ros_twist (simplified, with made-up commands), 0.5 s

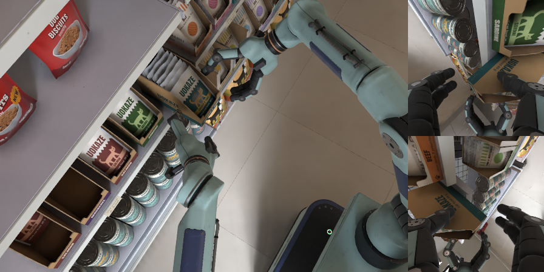R 688 -244 720, 49 55 -68, -76 -12 -64, 90, tips 0 -57 177, 15 55 178, -15 56 178. L 682 -77 717, 50 -54 -68, 75 -11 65, 90, tips 0 58 176, 15 -55 178, -15 -55 178. Camera 428 171 1660, 22 -25 -94, -84 -54 -5

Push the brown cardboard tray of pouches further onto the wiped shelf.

right_twist: {linear: {x: -0.169, y: 0.019, z: -0.076}, angular: {x: 0.01, y: -0.14, z: -0.01}}
right_gripper: {position: 0.091}
right_thumb: {thumb_x: 0.000, thumb_y: 0.000, thumb_z: 0.000}
right_index: {index_x: 0.000, index_y: 0.000, index_z: 0.000}
right_middle: {middle_x: 0.000, middle_y: 0.000, middle_z: 0.000}
left_twist: {linear: {x: -0.158, y: -0.027, z: -0.075}, angular: {x: -0.01, y: -0.12, z: -0.01}}
left_gripper: {position: 0.090}
left_thumb: {thumb_x: 0.000, thumb_y: 0.000, thumb_z: 0.000}
left_index: {index_x: 0.000, index_y: 0.000, index_z: 0.000}
left_middle: {middle_x: 0.000, middle_y: 0.000, middle_z: 0.000}
